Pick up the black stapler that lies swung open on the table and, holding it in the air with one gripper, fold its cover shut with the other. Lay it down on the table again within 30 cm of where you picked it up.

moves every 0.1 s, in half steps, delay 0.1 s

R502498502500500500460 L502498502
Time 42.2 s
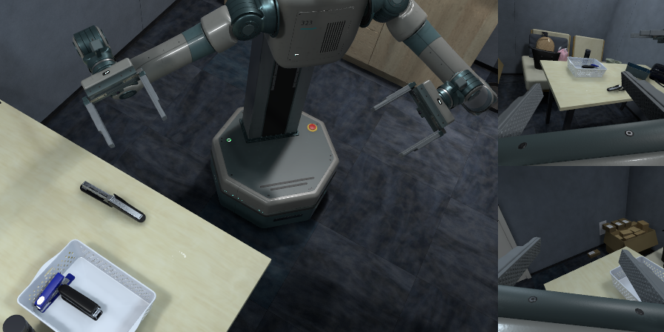C556 R456748434551523417415525454128e427807529 L614760453416516448446463576128e716805531

R489510506503498507460
R469530513509494518464
R445554523514490527500
R424576530519486534500
R413590536522482538500
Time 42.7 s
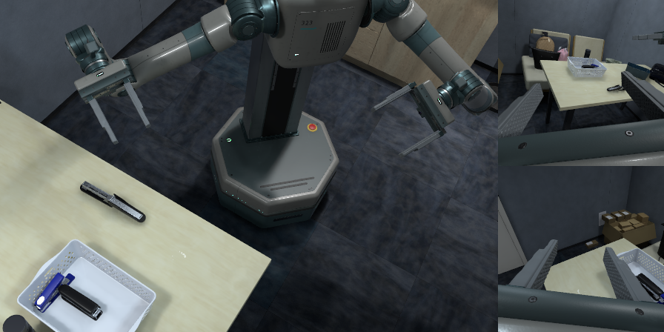C556 R448756437551534421414517451075e425805531 L614760453416516448446463576128e716805531

R407598537524480540500
R409600537524480540500
R411604536524480538500e475462538
R415608536522478536500e471456552
R419612535524476537500e471448554
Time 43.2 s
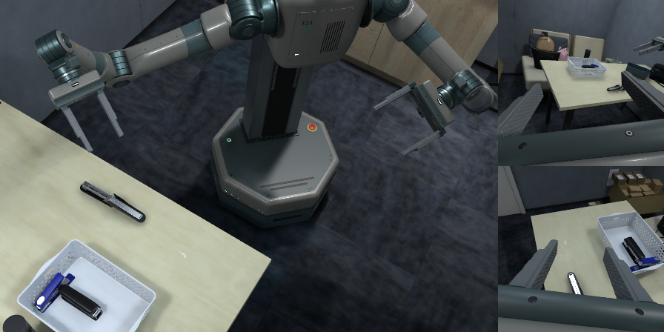C556 R429778444549560437420503440075e421799538 L614760453416516448446463575128e716805531

R423614534524476537500e474448546
R430618531524474537500e481456531
R438624528525474535500e487468518
R447628526525472533500e493478507
R458630521525472531500e494480499
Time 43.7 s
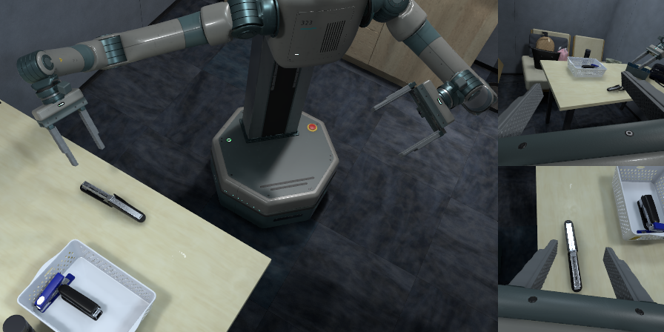C556 R414804449542581459433496426075e417791544 L614760453416516448446463575128e716805531

R468632519525470531500e495480495
R479620517524472528500
R487600514522472524500
R494568509517480519500
hold
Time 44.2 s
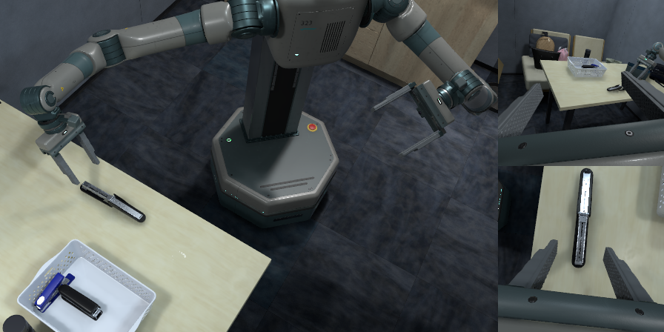C556 R409828452532593481450499413075e416787542 L614760453416516448446463575128e716805531

R501510504
hold
R502498502500500500500
hold
hold
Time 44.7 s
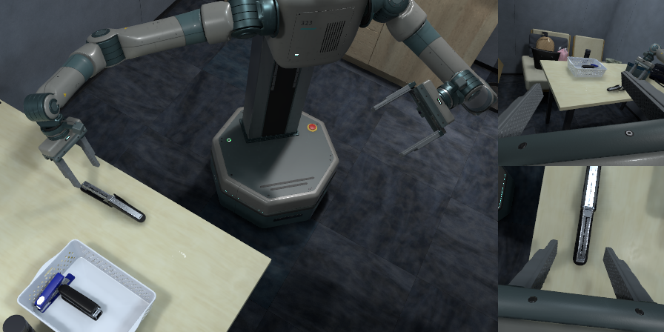C556 R409830452530594483452500412075e416786542 L614759453416516448446463575128e716805531

R498524500
R494554497
R496582497
R501590496500498500500
R505574497
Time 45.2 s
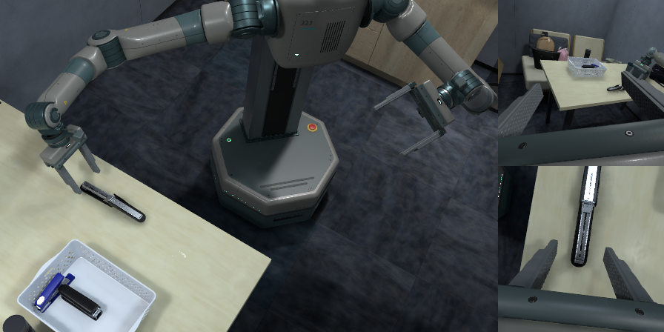C556 R409842452530594484452500412075e417789542 L614760453416516448446463575128e716805531

R507552497
R506528499
R504514501
hold
hold
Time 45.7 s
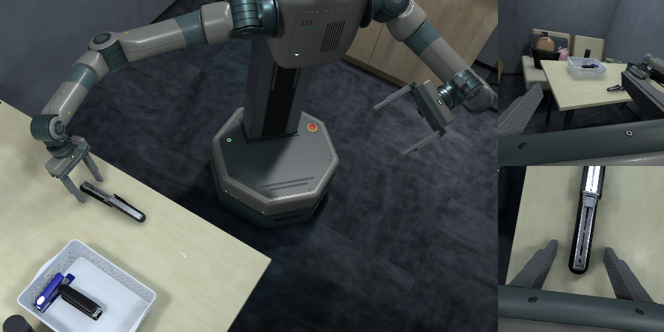C556 R409849451530594484453500412075e417790542 L614760453416516448446463575128e716805531

R502498502
R502498502500500500460
R502498502500500500460
R502498502500500500460
R502498502500500500465
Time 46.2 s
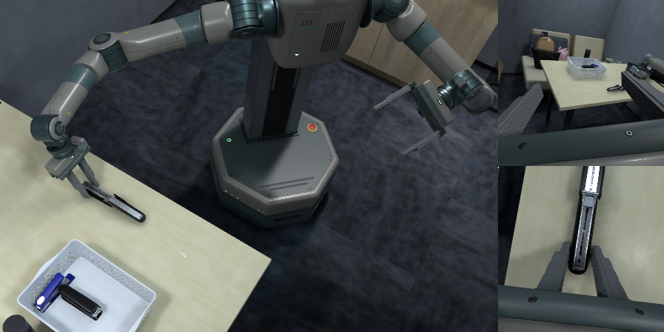C556 R409849451530594484453500412031e417790542 L614760453416516448446463575128e716805531

hold
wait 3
R517486497 L483514491499498496500
R536472490 L463532480497496491460
R571458475503502496500 L441548468498494489460
R599450464507506493500 L431556462498494488460
